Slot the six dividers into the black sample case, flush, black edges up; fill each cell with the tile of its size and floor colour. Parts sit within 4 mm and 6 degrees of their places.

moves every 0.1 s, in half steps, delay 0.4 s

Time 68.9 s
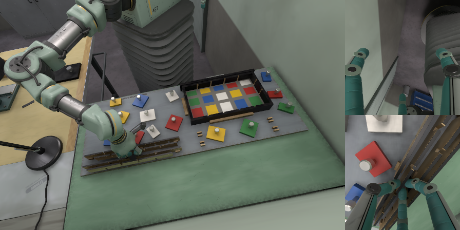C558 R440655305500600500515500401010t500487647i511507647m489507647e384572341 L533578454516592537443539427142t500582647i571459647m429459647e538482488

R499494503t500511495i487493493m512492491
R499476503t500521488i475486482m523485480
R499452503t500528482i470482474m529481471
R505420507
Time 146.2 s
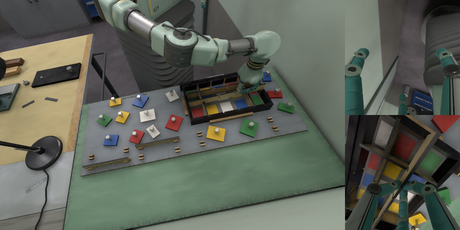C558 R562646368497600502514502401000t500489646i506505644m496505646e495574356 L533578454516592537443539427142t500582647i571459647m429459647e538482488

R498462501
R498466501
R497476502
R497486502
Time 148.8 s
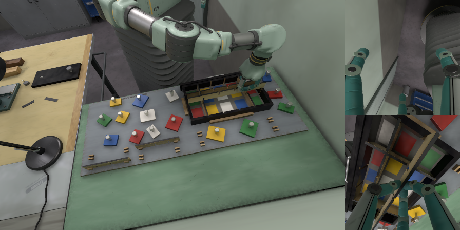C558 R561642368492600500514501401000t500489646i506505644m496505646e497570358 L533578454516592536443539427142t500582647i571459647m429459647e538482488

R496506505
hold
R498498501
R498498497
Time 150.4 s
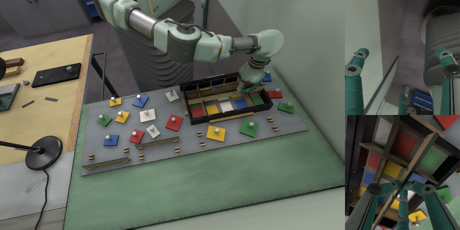C558 R562646368492600500513501401000t500489646i506505644m496505646e498573359 L533578454516592536443539427142t500582647i571459647m429459647e538482488

R498510501
R498510501
R498510501
R496510501
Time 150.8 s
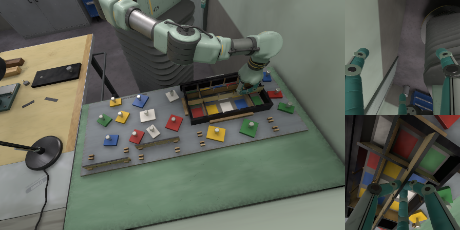C558 R561648368492600500513501401000t500489646i506505644m496505646e497574358 L533578454516592536443539427142t500582647i571459647m429459647e538482488

R496510501
R497512499
R498512501
R498512501
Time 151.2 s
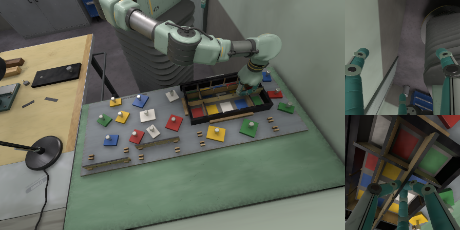C558 R561650368492600500513501401000t500489646i506505644m496505646e498575359 L533578454516592536443539427142t500582647i571459647m429459647e538482488

R498512501
hold
R497504499
hold
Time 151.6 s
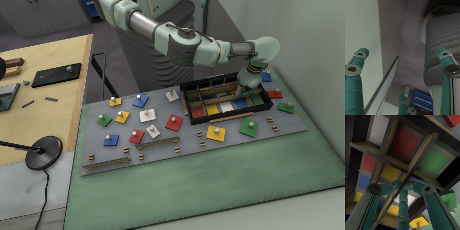C558 R561652368492600500513501401000t500489646i506505644m496505646e498577359 L533578454516592536443539427142t500582647i571459647m429459647e538482488

hold
Rt500519489i480487484m521486482
Rt500506497i494496496m507495496
Rt500499500i501500500m499500500
Rt500498500i502501500m498501500
R497500502t500497500i502501500m497501500
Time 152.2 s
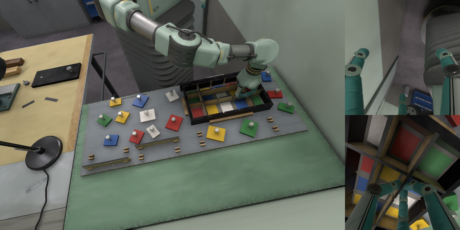C558 R562653368492600500513501401002t500488646i506505644m495505646e498578360 L533578454516592536443539427142t500582647i571459647m429459647e538482488

Rt500497499i503502499m497502499
Ri502501500
hold
R498490501t500501500
R497466499500506500500
R491442497500518500500t500499501i505502502m494502501
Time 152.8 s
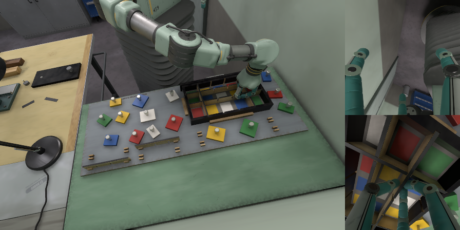C558 R561654368492600500513501401009t500484646i508507644m492507646e498578360 L533578454516592537443539427142t500582647i571459647m429459647e538482488

R464432483500542500500t500497501i505502502m493502501
R437438468501566502500i505502502e444478439
R412458454499582503500
R402476446499588503500t500499500i502501500m498500500
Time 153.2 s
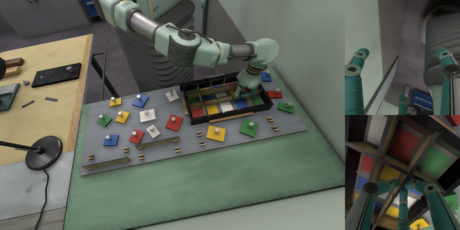C558 R561651368492600500511501401010t500485646i510507644m491508645e497575359 L533578454516592536443539427142t500582647i571459647m429459647e538482488

R397490445499590503500i502500500
R395494443499590503500
R395496446499590503500
R395498446498590501500
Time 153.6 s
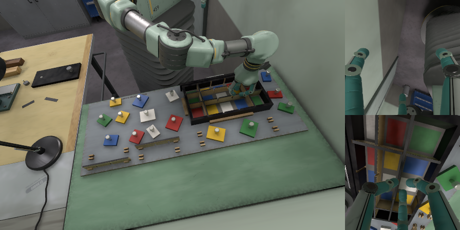C558 R551642363492600503475501403020t500482647i515509646m485510646e485572347 L533578454516592536443539427142t500582647i571459647m429459647e538482487

R397498445497590502500
R395498446498590504500
R397496445498590504500e388524471
R395498446497590502500e386522476
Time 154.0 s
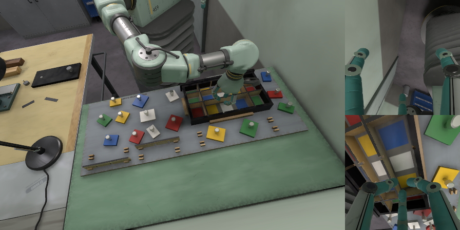C558 R534641353494600507430500429022t500481647i516509646m484510646e466575336 L533578454516592537443539427142t500582647i571459647m429459647e538482487

R397498445497590502500
R398498447497590502500
R398496447497590502500
R396496448495590503500
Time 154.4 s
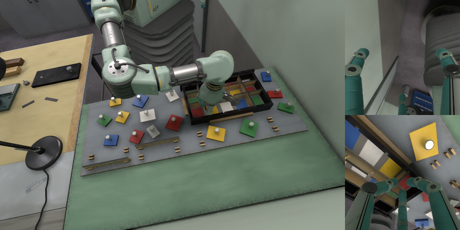C558 R517642344496600508404499474022t500481647i516509646m484510646e447578331 L533578454516592537443539427142t500582647i571459647m429459647e538482487

R396496448495590503500
R398498447495590503500
R398498447495588503500
R398500447495588503500
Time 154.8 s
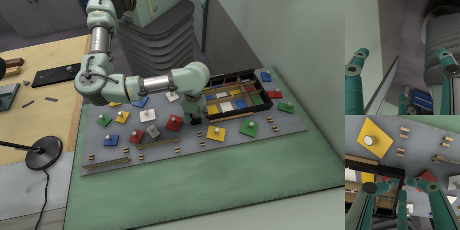C558 R499642335500600507403498526022t500481647i516509646m484510646e427579329 L533578454516592537443539427142t500582647i571459647m429459647e538482488

R398502447494590502500
R403508450494588502500
R422520461494578502500
R446526474495562503500
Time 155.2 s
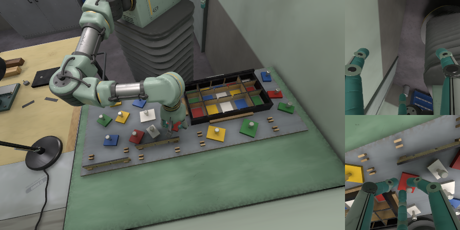C558 R482642325501600504429497571022t500481647i516509646m484510646e410579331 L533578454516592537443539427142t500582647i571459647m429459647e538482488

R471522486497540502500
hold
hold
hold
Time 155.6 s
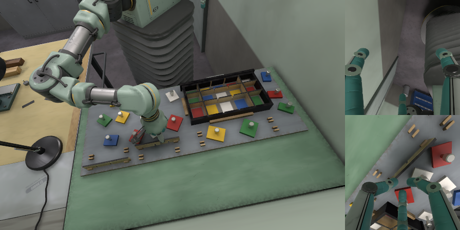C558 R467644317501600501471500596022t500481647i516509646m484510646e398578335 L533578454516592537443539427142t500582647i571459647m429459647e538482488

hold
hold
hold
R502496503
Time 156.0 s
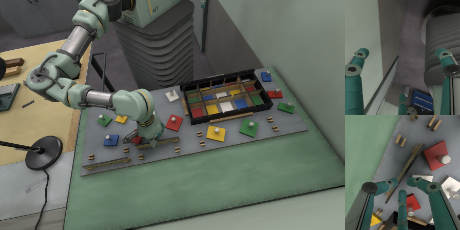C558 R464647316500600500483500599022t500481647i516509646m484510646e397579335 L533578454516592537443539427142t500582647i571459647m429459647e538482488

hold
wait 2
R501496504
R508500504
R515504507
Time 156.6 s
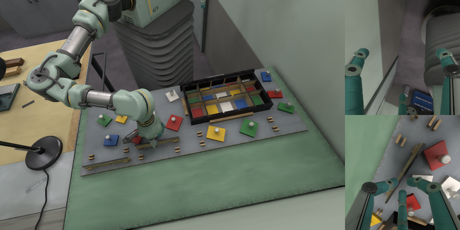C558 R465647316500600500483500599022t500481647i516509646m484510646e397579335 L533578454516592537443539427142t500582647i571459647m429459647e538482488

R522508507
R525510507
R519512506
R509514503
R502518503
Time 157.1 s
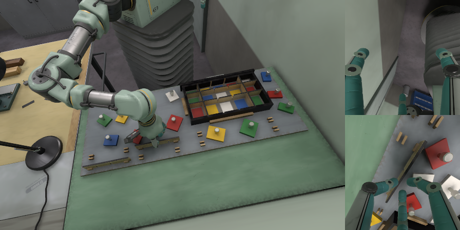C558 R467648316500600500483500599022t500481647i516509646m484510646e399580335 L533578454516592537443539427142t500582647i571459647m429459647e538482488

R499520503
R499520503
R501518502t500504500i497498500m503498500
R501514502t500505500i496498500m504498500
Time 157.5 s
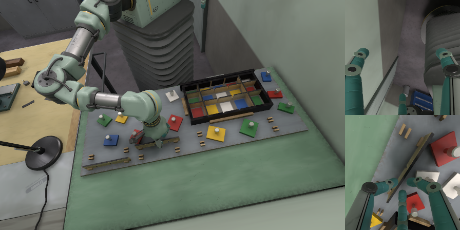C558 R469650316500600500483500599022t500481647i516509646m484510646e401581334 L533578454516592537443539427142t500582647i571459647m429459647e538482488

R499508503t500505500i496498500m504498500
R499504503t500505500i496498500m504498500
Rt500505500i496498500m504498500
Rt500501500i496497500m504497500
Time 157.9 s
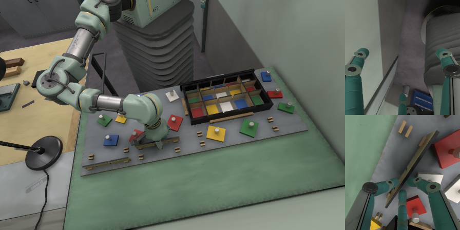C558 R469654316500600500483500599017t500484647i515508647m486508646e402583334 L533578454516592537443539427142t500582647i571459647m429459647e538482488

Ri501500500m504497500
Rt500499499m505496499
R499494503m505496499
R499478503m505496499
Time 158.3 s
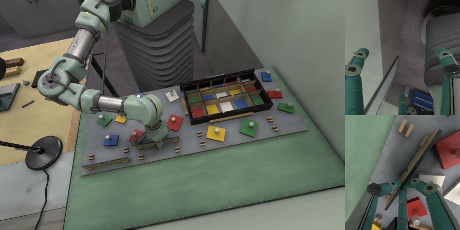C558 R469655316500600500483500599009t500488647i511507647m489507647e402583334 L533578454516592537443539427142t500582647i571459647m429459647e538482488

R499456503t500512495i487492493m511492492
R501424504t500522488i475486482m522486481
R508404509500498500500t500528482i469482474m529482471
R530416526500486500500m528482473
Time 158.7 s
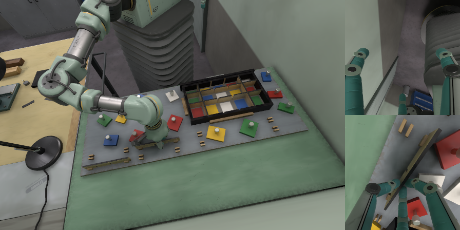C558 R469654316500600500483500599009t500485647i512507647m493505647e402583334 L533578454516592537443539427142t500582647i571459647m429459647e538482488

R555442545500472500500
R573470557501460502500
R581486561501454502500
R583494564500454500500
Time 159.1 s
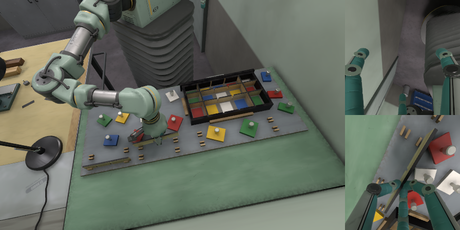C558 R471641317501600500481500598001t500489646i506505644m496505645e402578333 L533578454516592537443539427142t500582647i571459647m429459647e538482488

R583496564500454500500
R581496565500454500500
R583496564500454500500
R581498565500454500500
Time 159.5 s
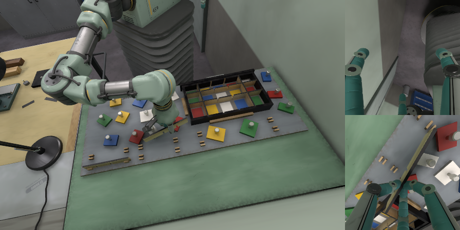C558 R484638327500600500458500591001t500489646i506505644m496505645e413579331 L533578454516592537443539427142t500582647i571459647m429459647e538482488

R583496564502454499500
R583496564502454499500
R583496564501452497500
R581498565499452498500
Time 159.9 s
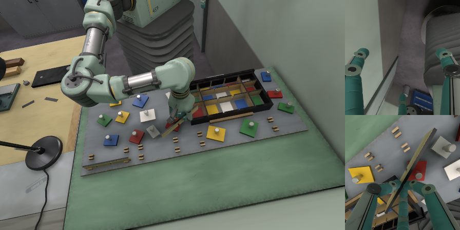C558 R498638337500600500435500576001t500489646i506505644m496505645e428580329 L533578454516592537443539427142t500582647i571459647m429459647e538482488

R582496563499454498500
R582496563500454500500
R583496564500454500500
R581496565500454500500
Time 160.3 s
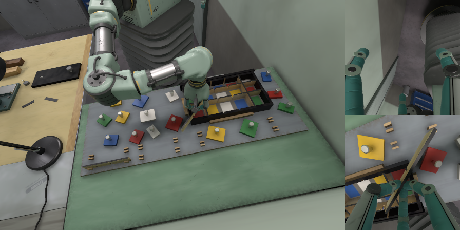C558 R512638347500600501417500556001t500489646i506505644m496505645e443581330 L533578454516592537443539427142t500582647i571459647m429459647e538482488

R581496565499454498500
R583496564501454497500
R583498564501454497500
R582500563500454500500
